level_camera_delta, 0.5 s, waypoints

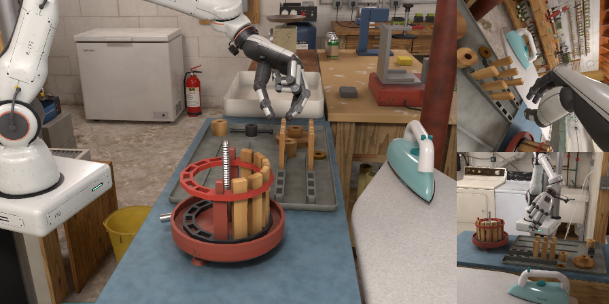R 121 345 1094, -2 84 -53, 100 -1 -5, 24, tips 21 44 176, 34 89 178, 9 89 178, -14 57 94, -30 55 85. Base. Camera 538, -1 38 93, 100 2 0

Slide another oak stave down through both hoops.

R514526532502516501499t500500500i500500500r500500499l500500500 B500500500
